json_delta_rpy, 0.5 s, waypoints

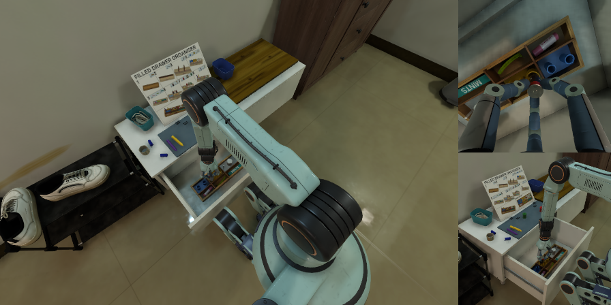R 411 2 98, -6 11 -99, 87 50 0, 21, tips 0 -18 146, 17 10 146, -16 9 146. Base. Camera 71 167 1048, 34 -32 -89, -68 -73 0

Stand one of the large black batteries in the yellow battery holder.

{"arm": {"position": {"x": 1.1, "y": -1.4, "z": -3.9}, "rotation": {"roll": -0.9, "pitch": 0.2, "yaw": 0.0}, "grip": 0.05, "thumb": {"thumb_x": 0.0, "thumb_y": 7.9, "thumb_z": -3.5}, "index": {"index_x": -10.7, "index_y": -6.2, "index_z": -5.2}, "middle": {"middle_x": 10.6, "middle_y": -5.9, "middle_z": -5.3}}, "base": {"forward": -0.1, "left": 0.1, "turn_left": 0.0}}
